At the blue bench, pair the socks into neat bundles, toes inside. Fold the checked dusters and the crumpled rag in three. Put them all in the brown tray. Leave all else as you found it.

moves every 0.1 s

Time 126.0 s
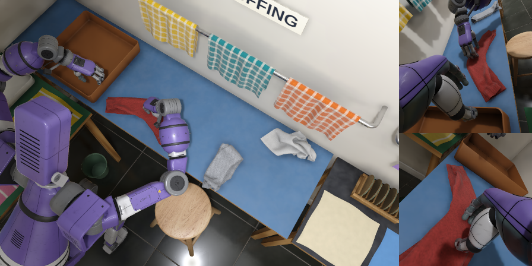C569 R451832397500600500423500564040t515519624i521574626m504574625r488575622e478804314 L388800422501600501401501512049t515485625i521421625m504422625r488422622e298775405

L500500500
hold
hold
R500501500
R500502500
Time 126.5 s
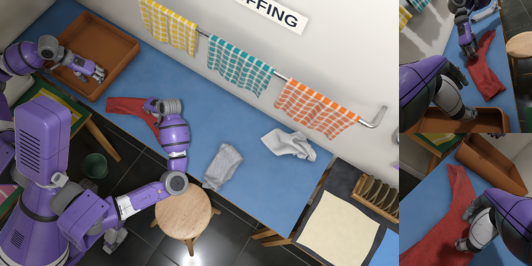C569 R451831397500600500423500564040t515519624i521574626m504574625r488575622e478804314 L388800422501600500401501512049t515485625i521421625m504422625r488422622e298775405

R500503500
R500504500
R500504500
R500504500
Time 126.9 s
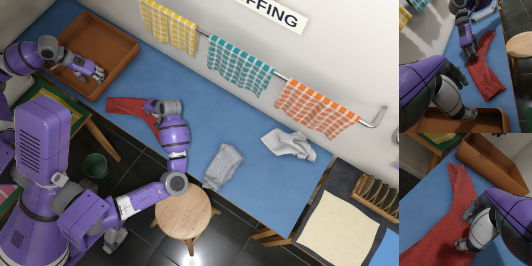C569 R451833397500600500423500564040t515519624i521574625m504574625r488575622e478804314 L388800422501600500401501512049t515485625i521421625m504422625r488422622e298775405

R500504500
R500504499t500500501
hold
R500504500
hold
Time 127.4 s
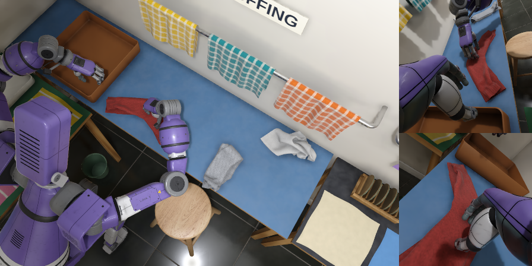C569 R451833397500600501423499564040t515519625i521574625m504574625r488575622e478805314 L388800422501600501401501512049t515485625i521421625m504422625r488422622e298775405

hold
Rt500504500i500497500m500498501r500496500
Rt500506500i500495500m500496500r500494500
Ri500495500m500495500
Rt500506500i500495500m500495500r500494500
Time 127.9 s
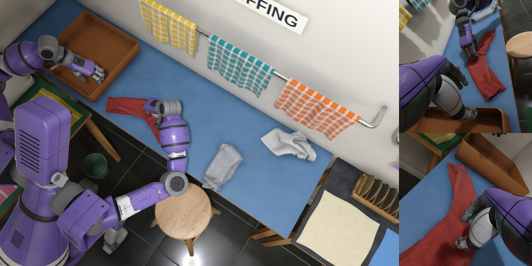C569 R451833397500600500423500564034t515522625i521571626m504571625r488570622e478805314 L388800422501600501401501512049t515485625i521421625m504422625r488422622e298775405

Rt500506499i500495500m500495500r500494500
R500504500t500506499i500495500m500495500r500494500
Rt500506500i500494500m500495500r500494500
Ri500494500m500495500r500494500
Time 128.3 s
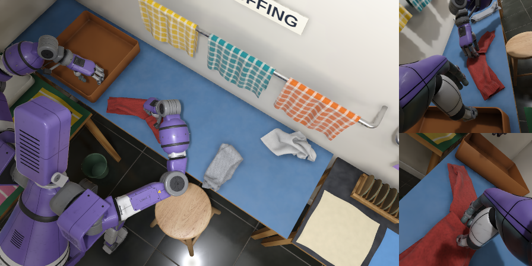C569 R451833397500600500423500564024t515527624i521566626m504566625r488564622e478805314 L388800422501600500401501512049t515485625i521421625m504422625r488422622e298775405

Rt500504500i500494500m500495500r500494500
Rt500506500i500494500m500495500r500494499
Rt500507499i500494499m500495500r500494499
Rt501507499i500493499m500495500r500494500
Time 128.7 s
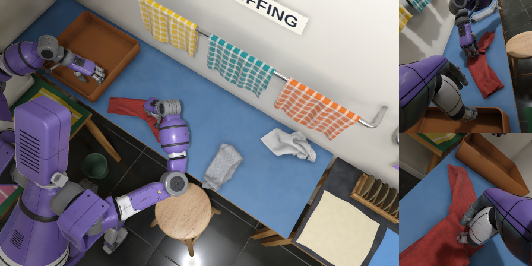C569 R451833397500600500423500564012t514532625i521559626m504559625r488555621e478805314 L388800422501600501401501512049t515485625i521421625m504422625r488422622e298775405

Rt501507500i500494500m500495500
Ri500495500m500495500r500495500
Rt500506500i500494500m500495500r500495500
Rt500508499i500493499m500495500
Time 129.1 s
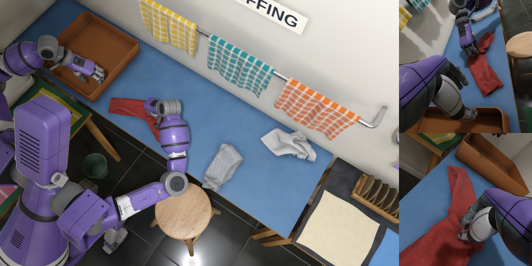C569 R451833397500600501423500564004t515535626i521554626m504554626r488549622e478805314 L388800422501600501401501512049t515485625i521421625m504422625r488422622e298775405

R501504499t500504499i500493498m500494500
Rm500494499
R501504500t501514496i499493498m500497498
Rt503529489i498485494m500494495
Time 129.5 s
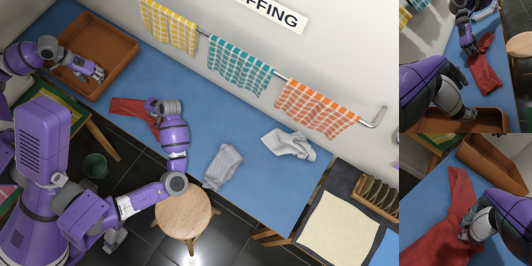C569 R451833397500600501423499564002t514534626i521551626m504551626r488547622e478805314 L388800422501600500401501512049t515485625i521421625m504422625r488422622e298775405

Rt505541480i497478489m501490493
Rt506543478i498475488m501488494
hold
hold
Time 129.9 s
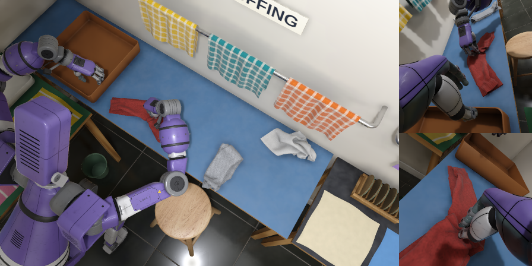C569 R451833397500600500423500564000t514537625i521550626m502552626r488547622e478805314 L388800422501600501401501512049t515485625i521421625m504422625r488422622e298775405

R500504500t506543478i497476488m503487493
hold
Rm503486493
Rt507543477
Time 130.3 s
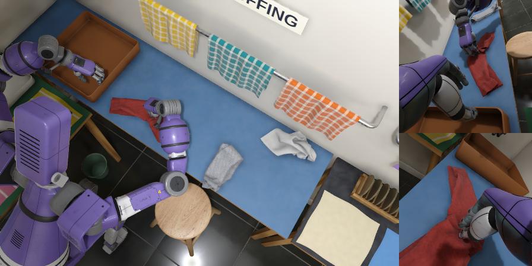C569 R451833397500600501423499564000t513537626i521550625m504553627r488547622e478805314 L388800422501600501401501512049t515485625i521421625m504422625r488422622e298775405

hold
hold
hold
Rm501485492
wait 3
R500504500
hold
hold
R499497500
R499492500
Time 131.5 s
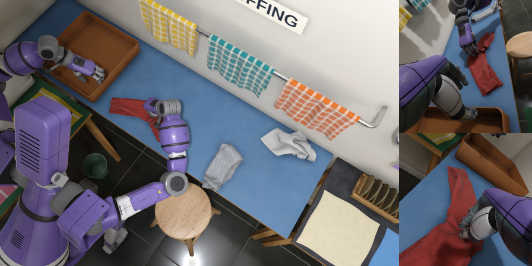C569 R451832397500600500423500564000t512537625i521549625m504553627r488547622e478804314 L388800422501600500401501512049t515485625i521421625m504422625r488422622e298775405

R497486501
R496480501
R495477501499499500500
R495478502
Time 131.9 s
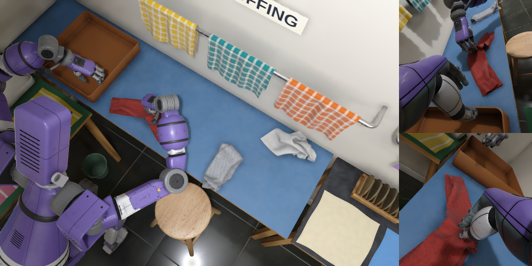C569 R449824397500600499422500563000t512537625i521549625m504554627r488547622e477801316 L388800422501600501401501512049t515485625i521421625m504422625r488422622e298775405

R494479502500499501500
R492479503501499502500
R491479503502499502500
R490479503502498502500
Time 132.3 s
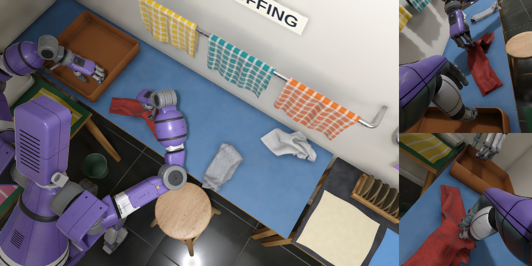C569 R446816399498600501422498562000t512537625i521549625m504554627r488547622e476797319 L388800422501600500401501512049t515485625i521421625m504422625r488422622e298775405

R489480503502498502500
R489480503501499502500
R489480503501499502500
R489479503502498502500e498488505
